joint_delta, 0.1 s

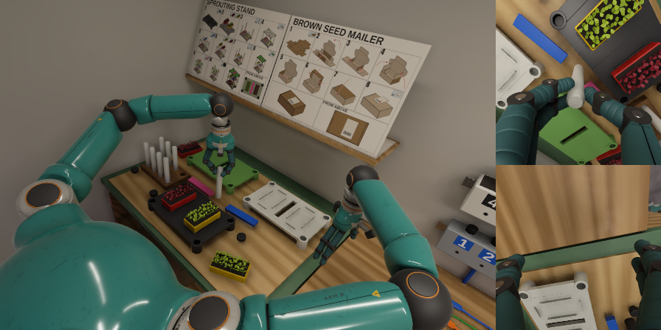R joints 117 82 -81 94 104 -91 -122, 540 -317 122, 0 1 -100, -94 33 1, 126, tips 0 -75 146, 12 74 147, -12 74 147. L joints 125 55 -73 86 104 -99 6, 546 112 181, 0 0 -100, -58 82 0, 10, tips 0 14 145, 12 -13 146, -12 -13 147. Torso joints 372. Base. Camera -101 -376 768, 71 42 -57, 55 -83 8

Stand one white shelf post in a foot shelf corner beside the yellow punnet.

L516456501527512511574490t500488495i500510496m500512495 B500500500
